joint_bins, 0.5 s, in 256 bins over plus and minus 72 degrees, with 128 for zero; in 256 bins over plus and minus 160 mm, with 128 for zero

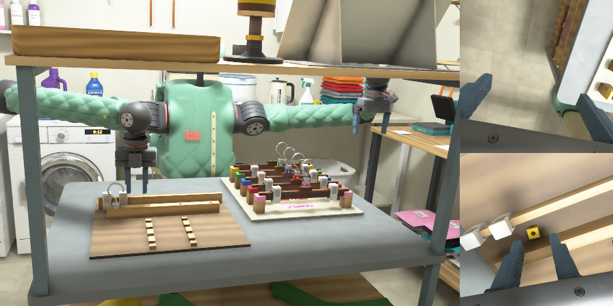R joints 115 58 -107 114 103 -88 -118, 693 -297 79, 0 1 -100, 14 99 1, 34. L joints 145 88 -116 118 106 -114 33, 516 564 208, 0 0 -100, 0 -100 0, 110. Torso joints 482. Base. Camera 1830 -345 500, -93 26 -26, 26 97 5

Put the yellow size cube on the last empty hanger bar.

123 129 127 129 123 131 126 79 128 128 128 128 128 128 128 255 128 128 128 128
